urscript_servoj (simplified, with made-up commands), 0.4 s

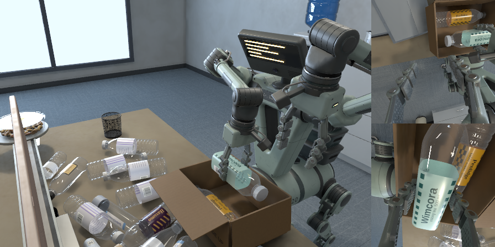R joints 120 -22 -107 52 -53 94 -19, 488 215 891, -1 -13 -99, 100 -4 0, 58. L joints 150 51 -132 65 -52 115 -165, 499 424 1070, -8 -16 -98, 9 -98 16, 62. Torso joints 225. Camera 979 773 1388, -46 -78 -43, -86 50 0
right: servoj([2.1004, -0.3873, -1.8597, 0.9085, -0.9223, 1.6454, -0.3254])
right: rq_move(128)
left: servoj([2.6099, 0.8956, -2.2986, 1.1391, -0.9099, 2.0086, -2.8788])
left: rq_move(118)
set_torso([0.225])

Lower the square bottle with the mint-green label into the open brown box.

right: servoj([2.0136, -0.3830, -1.9168, 1.0268, -0.9818, 1.5067, -0.2467])
right: rq_move(142)
